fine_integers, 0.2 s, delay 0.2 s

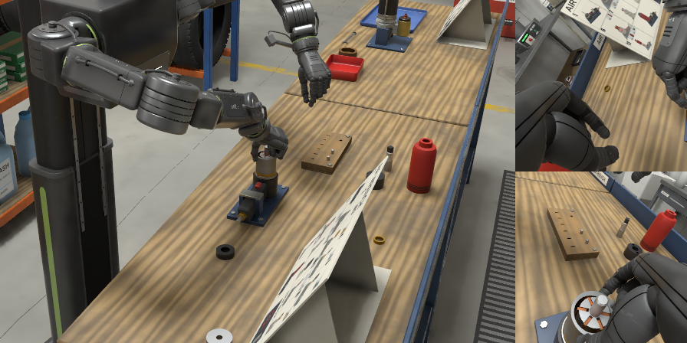R 380 132 113, -27 21 -94, 62 78 0, 28, tips 12 11 104, 12 65 105, 5 37 59, -8 33 52, -18 33 48. L 423 251 220, 0 0 -100, -82 57 0, 3, tips 12 -28 104, 13 -51 105, 5 -36 62, -8 -34 55, -18 -32 50. Base. Camera 1070 -1224 920, -41 77 -49, 87 48 4
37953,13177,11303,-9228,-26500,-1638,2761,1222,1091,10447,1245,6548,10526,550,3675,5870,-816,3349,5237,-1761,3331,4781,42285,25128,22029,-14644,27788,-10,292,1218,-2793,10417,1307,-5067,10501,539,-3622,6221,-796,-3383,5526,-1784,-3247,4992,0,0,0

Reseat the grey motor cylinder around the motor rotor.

37913,13158,12991,-9229,-26499,-1641,1261,1340,2962,10159,1446,4559,10130,550,3675,5570,-816,3350,5038,-1761,3331,4581,42272,25100,22043,-14641,27785,-5,291,1213,-2787,10415,1285,-5061,10495,534,-3626,6157,-798,-3374,5526,-1728,-3237,4934,9,8,0
